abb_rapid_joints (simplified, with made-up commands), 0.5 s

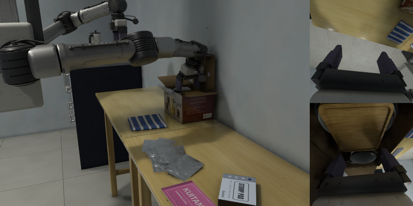R joints 95 3 -114 33 132 -74 109, 712 -44 146, -3 34 -94, -100 -8 0, 93. L joints 117 50 -96 98 109 -102 49, 506 285 347, 0 0 -100, 0 -100 0, 94. Torso joints 217. Camera 61 -1093 425, 40 87 -28, 91 -42 -3
T_ROB_R: MoveAbsJ [94.9,2.9,-114.0,32.8,131.8,-74.5,108.8], v10, fine, tool0;
T_ROB_R: g_MoveTo 93.4;
T_ROB_L: MoveAbsJ [116.8,50.4,-95.8,97.9,109.1,-102.4,48.8], v10, fine, tool0;
T_ROB_L: g_MoveTo 94.0;
Set_torso [216.5];

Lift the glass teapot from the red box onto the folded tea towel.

T_ROB_R: MoveAbsJ [90.2,-0.6,-113.1,27.7,130.0,-72.8,107.3], v100, fine, tool0;
